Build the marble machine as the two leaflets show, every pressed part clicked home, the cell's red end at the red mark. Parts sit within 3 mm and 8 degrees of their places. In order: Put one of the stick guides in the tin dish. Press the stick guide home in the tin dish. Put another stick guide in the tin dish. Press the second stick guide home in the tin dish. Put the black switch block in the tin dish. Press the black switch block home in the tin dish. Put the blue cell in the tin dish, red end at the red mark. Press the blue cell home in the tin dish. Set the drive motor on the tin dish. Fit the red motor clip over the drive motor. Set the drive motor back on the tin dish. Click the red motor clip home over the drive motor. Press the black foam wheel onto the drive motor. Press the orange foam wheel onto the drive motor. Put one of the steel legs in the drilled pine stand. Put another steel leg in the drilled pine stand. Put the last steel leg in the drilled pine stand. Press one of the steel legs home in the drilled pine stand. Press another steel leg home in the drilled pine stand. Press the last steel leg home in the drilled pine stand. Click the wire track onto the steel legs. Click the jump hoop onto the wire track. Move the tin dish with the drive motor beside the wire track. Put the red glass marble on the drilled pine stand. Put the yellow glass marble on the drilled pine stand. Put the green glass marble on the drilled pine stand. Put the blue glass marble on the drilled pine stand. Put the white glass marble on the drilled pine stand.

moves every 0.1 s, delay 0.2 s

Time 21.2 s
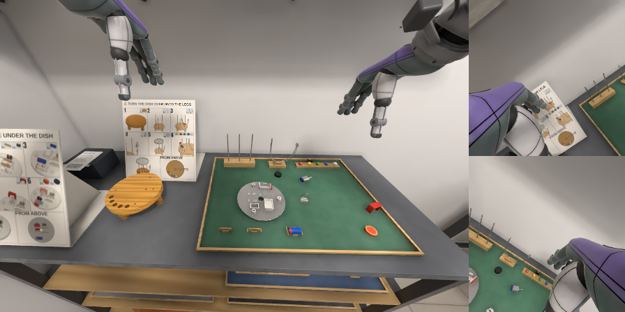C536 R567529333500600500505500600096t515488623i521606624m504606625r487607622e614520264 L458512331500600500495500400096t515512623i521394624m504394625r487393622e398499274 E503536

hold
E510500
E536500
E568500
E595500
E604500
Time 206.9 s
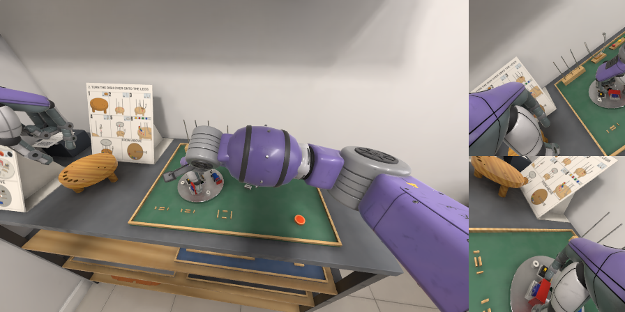C539 R469589335501600500445501583028t515517624i515576625m506544573r490540566e557546300 L418540311500600500485500401016t515475624i515431626m507456574r490460566e375524232 E500539

hold
hold
R505485506504498497500t500503500i500498500
R512472514507495493500t500504500i500496500
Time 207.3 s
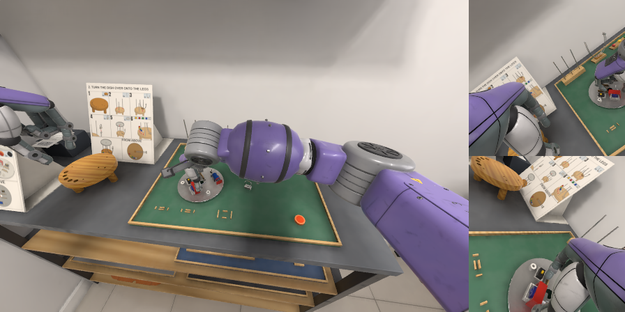C539 R470587335501600500444500583027t515517624i515576625m506544574r490540566e557544301 L418540311500600500485500401016t515475624i515431626m507456574r490460566e375524232 E500539

R519477522511493488500t501514498i501487498m500500498r500500498
R524491529515491484500t500501500i500499500m500500501r500500501
R530499536519489481500t501511498i501489498m500500499r500500499
R535503540521488479500t499495501i499505501m500500501r500500501e513488499
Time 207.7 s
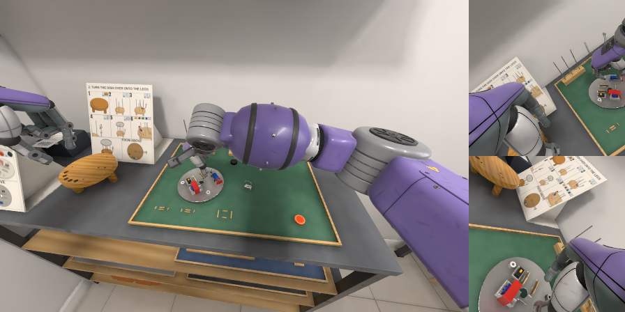C539 R478579344517597517436497577014t516526623i516567624m506544573r490540565e559537302 L418540311500600500485500401016t515475624i515431626m507456574r490460566e375524232 E500539

R537512542522487478500e514493498
R534521539520488479500
R527531530516491484500
R518533520511493489500
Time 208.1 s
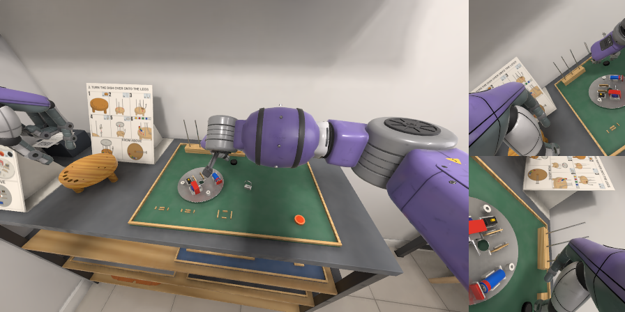C539 R495585365540575552422499562021t515522624i515572625m506544574r490540566e565534301 L418540312500600500485500401016t515475624i515431626m507456574r490460566e375524232 E500539

R509522510
R503508503502499499500
hold
R499500499500500500500
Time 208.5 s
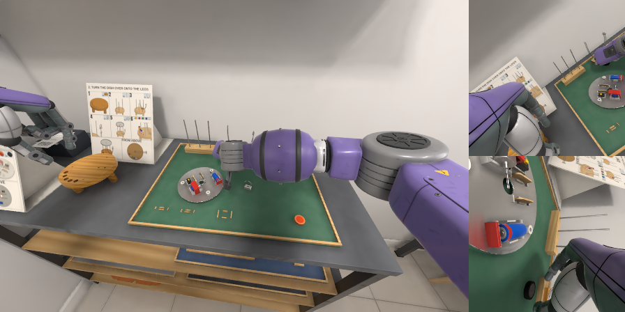C539 R499592369543568560419500558021t515522624i515572625m506544574r490540566e566540300 L418540311500600500485500401016t515475624i515431626m507456574r490460566e375524232 E500539

hold
R500502501
R501506501
R502510502
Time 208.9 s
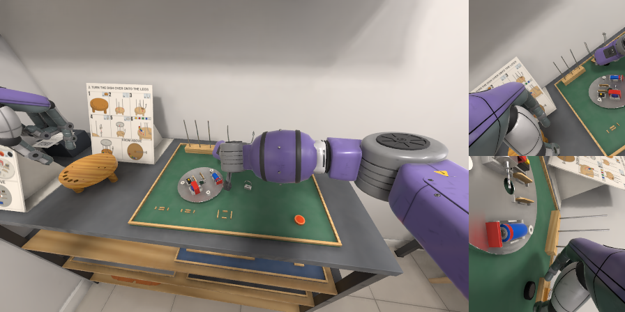C539 R499593369543568560419500558021t515522624i515572625m506544574r490540566e566540300 L418540311500600500485500401016t515475624i515431626m507456574r490460566e375524232 E500539

R502513503
R501511503
R501507502
R501503501
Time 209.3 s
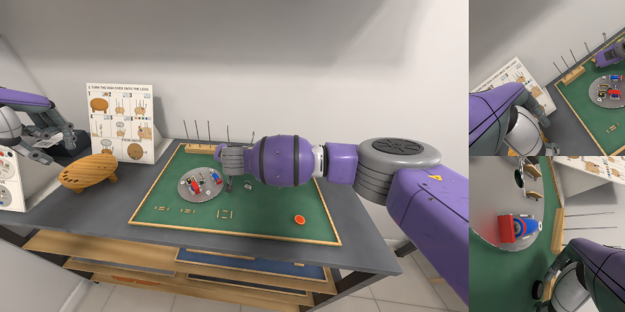C539 R499597370543568560419500558021t515522624i515572625m506544574r490540566e565543300 L418540311500600500485500401016t515475624i515431626m507456574r490460566e375524232 E500539

hold
Rt501504500i500498500
Rt501506500i500495500
hold
Rt501506500i500495500
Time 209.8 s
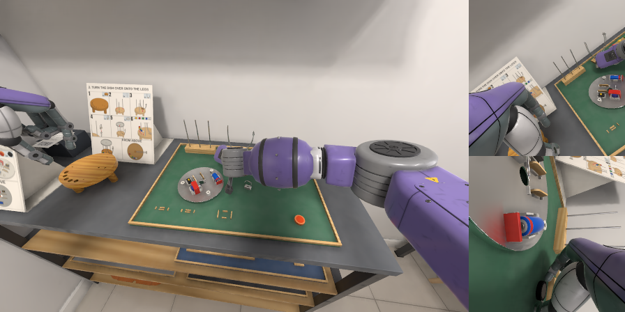C539 R500598370543568560419500558018t514524625i515570625m506544574r490540566e565543300 L418540312500600500485500401016t515475624i515431626m507456574r490460566e375524232 E500539

Rt501505500i500495500
Rt501505500i500494500
Rt501506500i501494500
Rt501505499i501495499
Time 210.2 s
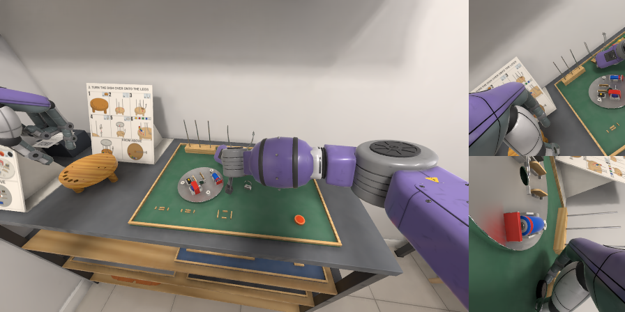C539 R500597370543568560419500558013t514527625i515567626m506544574r490540566e565543300 L418540312500600500485500401016t515475624i515431626m507456574r490460566e375524232 E500539

Rt502508497i502492497m500500497r500500497
Ri501492497
R500500500t501509498i501491498m500500497r500500497
R500494500t501510498i501490498m500500497r500500497e500493501
R500489500t501507499i501492499m500500497e501489502
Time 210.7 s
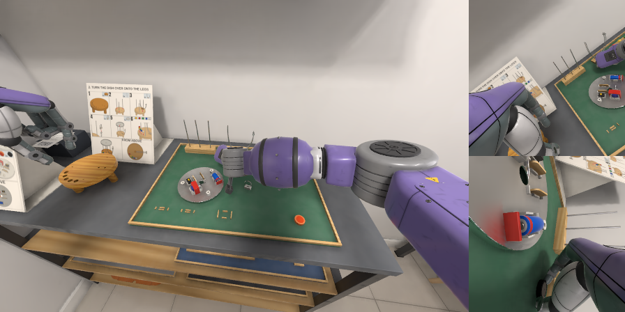C539 R500597370543568559419500558011t514529624i515566625m507544571r490540563e565543300 L418540312500600500485500401016t515475624i515431626m507456574r490460566e375524232 E500539

R500491500i501493499m500500497r500501498e501493501
hold
hold
R500500500
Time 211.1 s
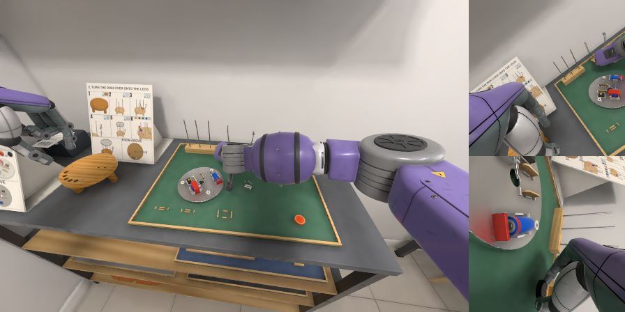C539 R500594371543568560419500558012t515529625i515566626m507544568r490541560e566540300 L418540312500600500485500401016t515475624i515431626m507456574r490460566e375524232 E500539

R499497499499500501500 L501501500t500497500i500504500
R496482495493502507500 L507506503500497498500t500495500i500506500
R493470490486504514500 L516514507501493495500t500495500i500506500
R492475487482505519500 L529526513502488491500t500495500i501506500
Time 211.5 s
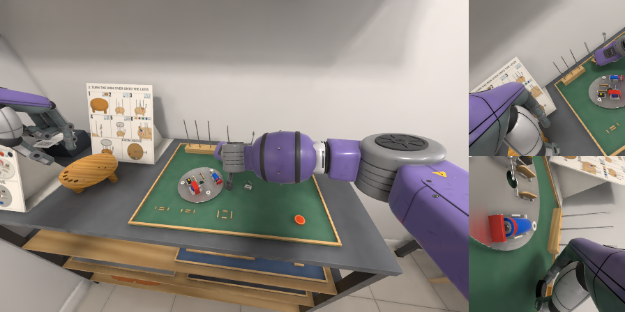C539 R498590369538575554420498560012t515529625i515566626m507544567r490541560e567539300 L420542312502600500489501401011t515472624i515436626m507456574r490460566e375524233 E500539

R491489485480505521500 L540537518503483487500t500496500i501506500
R490496484478505523500 L546542521503481486500t500496500i501506500
R489498482476506525500e511505496 L549544522504480485500t500496500
R489499481475507526500 L550545522504479484500t500495500
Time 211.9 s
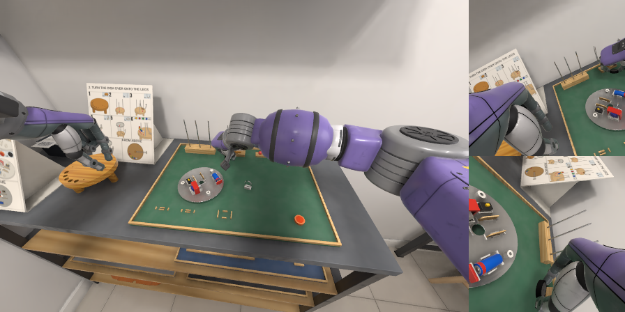C539 R494585362517594529425493566012t515529625i515566626m507544567r490541560e571537299 L435555319517598506510504401003t515468624i516442626m507456574r490460566e376526241 E500539

R490500482475507526500i501492498 L549544521504479484500t500499499i500503499
R490501481475506526500t500508499i501491498 L548543520504480485500t500494498i501508497m500500499r500500499e523522550
R489502481475506526500t500509498i501490497m500500499r500501499 L546541519504481486500t500499499i500502499m500500501r500499500
R489504481475506526500t500510498m500500498r500501498 L535531514503486490500t500493498i501505498m500500499r500500499
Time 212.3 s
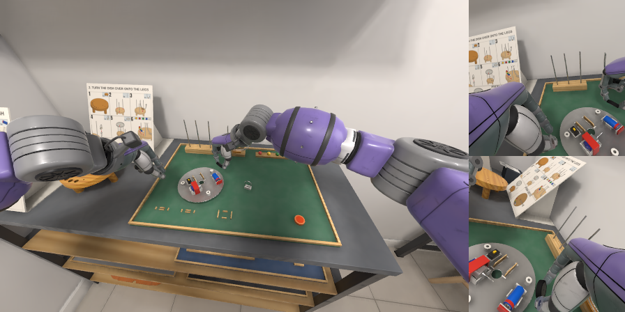C539 R488585352480598492436493576012t515528625i515566626m507544567r490541560e576543297 L457574329535592519541503409000t515463624i517447625m507456574r490460566e383533261 E500539

R490505482477506524500 L522520509502491493500t501488496i502509496m500500497r500500497
R492504486482505518500m500501498 L510509504501495496500t501485495i502513495r500500497
R494502490488503512500 L503503501t501491497i501509497m500500497r500500497
R497501496495502506500t501509498i501492498 Lt501500500i499500500m500500497r500500497
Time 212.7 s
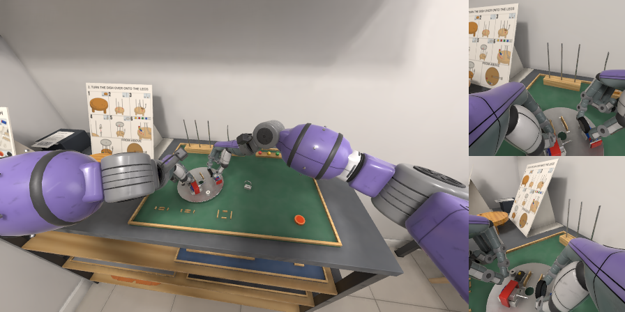C539 R482586343446576464444500583012t514528625i515565625m507544565r490542558e579554292 L468583334542586527555500416000t515459623i517449624m507456571r490460563e391541272 E500539

R499501499498501502500t501507499i501494499m500499501r500500501 Lt500504502i499494502m499500504r500500503
Rm500499502
Rt501508498m500499503
Rr500499501 L500501500i500499500
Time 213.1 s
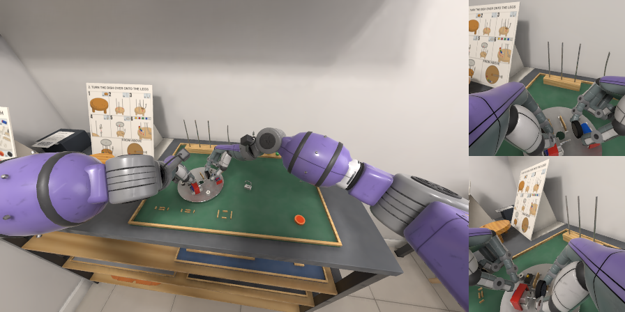C539 R481586342443573462445500584012t514528625i515566626m507544566r490542559e579556291 L468584334542586527555500416000t515462624i516444626m506457573r490460564e391541272 E500539

L500506500r500500501
L500512501
L500511501
L500507500
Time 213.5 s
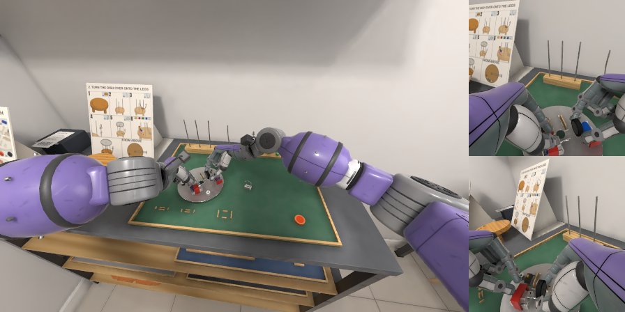C539 R481586342443573462445500584011t514529625i515566626m507543568r490541560e579556291 L468587334542587527555500416000t515463625i516444626m506456574r490460566e392542272 E500539

L500505500
L500506500
R500500500 L500508500t500499500
L500510500
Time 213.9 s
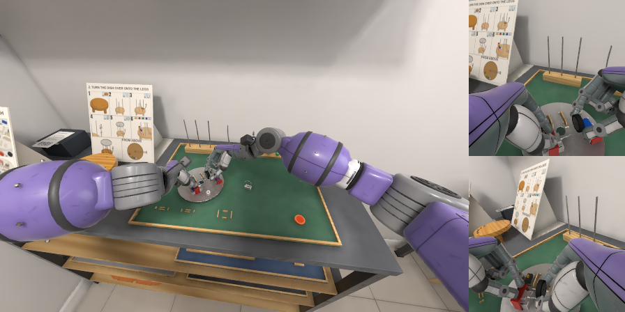C539 R481586342443573462445500584011t514529625i515566626m507543568r490541560e579556292 L468588334542586528555500416000t516462624i516444626m506456574r490460566e392544272 E500539

L500511501
L500512501t498500500
hold
Lt497500500
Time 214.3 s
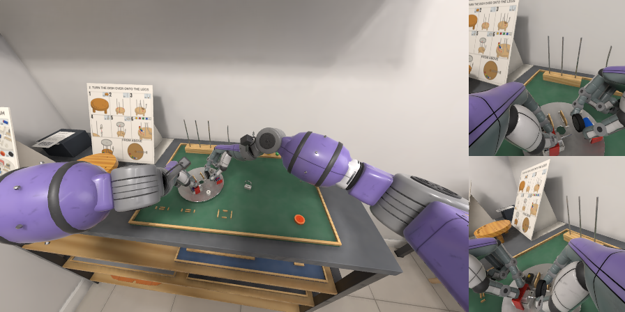C539 R481586342443573462445500584011t514529625i515566626m507543568r490541560e579556292 L468588334543586528554500416000t517462624i516444626m506456574r490460566e391544271 E500539

hold
Lt496500500
R500502502 Li499500500
R500509502
R500516501500499500500e499504498 Lt495500500
R500519501
R500518502 L500513501
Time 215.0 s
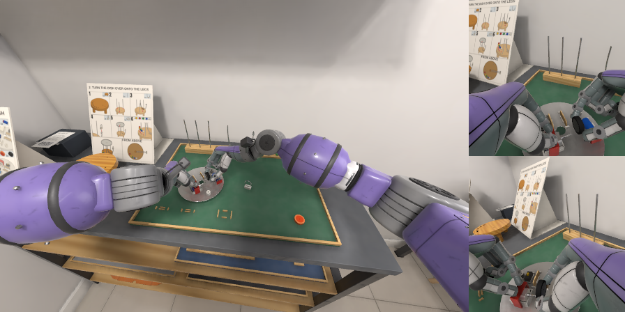C539 R481589342443573462445500583011t514529625i515566626m507543568r490541560e579557292 L468588334543586528554500416000t516462624i516444626m506456574r490460566e391544271 E500539

R500511501 Li500501500
Lt495501500
R500501502 Lt494501500
hold
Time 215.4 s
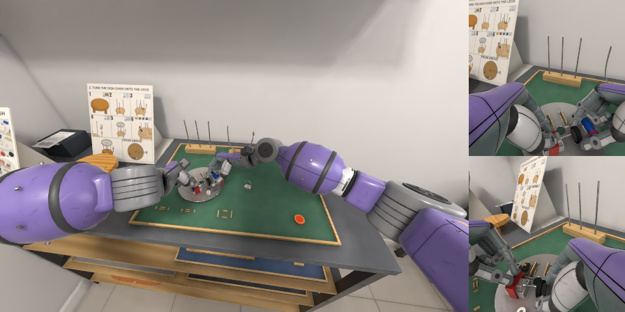C539 R481594342443573462445500583011t514529625i515566626m507543568r490541560e578559291 L468588334543586528554500416000t516462624i516444626m506456574r490460566e391544271 E500539

Rt500506499i501492498r500500501
hold
Lt493500500
hold
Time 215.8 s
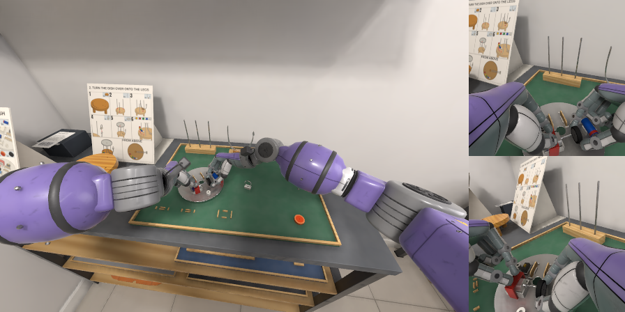C539 R481594343443573462445500583012t514528625i515566626m507543568r490541561e578559291 L468588334543586528554500416000t516462624i516444626m506456574r490460566e391544271 E500539

R500501502
R500502503
Lt492501499
Li500501499
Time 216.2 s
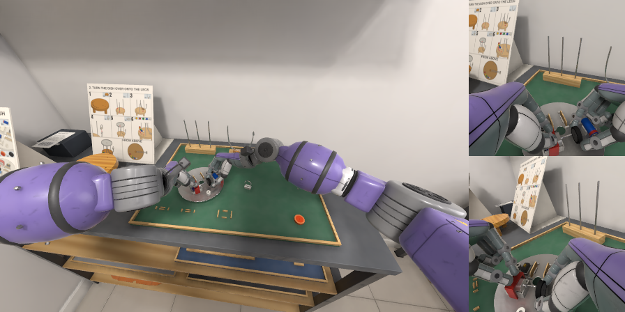C539 R481594343443573462445500583012t514528625i515565626m507543568r490541561e578560291 L468588334543586528554500416000t516462625i516444626m506456574r490460566e391544271 E500539

hold
hold
R497499501502497498500 Lt495500500i500501500
R494498500504494496500 L500512501t498494498i501506498m501500498r500500498
R494498500503495497500 Lt500488496i502513495m501500497r500500497
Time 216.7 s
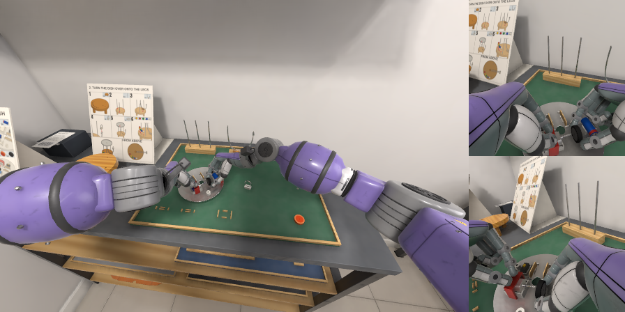C539 R481594343445574462443500582012t514528625i515565626m507543568r490541561e577559292 L468589334543586528554500416000t516462624i516445625m506456574r490460566e391544272 E500539

Lt501485495i503515494m500500497
R499500501 L500511503499499502500m500500497r500500497
R499501501 Lt499487495m500500497r500500497
R499501501 Lm500500497
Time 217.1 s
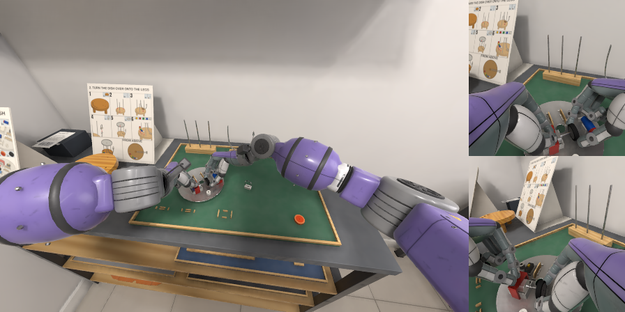C539 R480593342448577462440499580012t514528625i515565626m507543568r490541561e576558293 L468589334543586528555500416000t519459623i518449624m506456571r490460563e392544272 E500539

Li501510495m500500497r500500497
R499501501 Lt497489496i500510496m500500497
L499510501m500500497r500499497
R498502501 Lt498488495i501511495m500500497
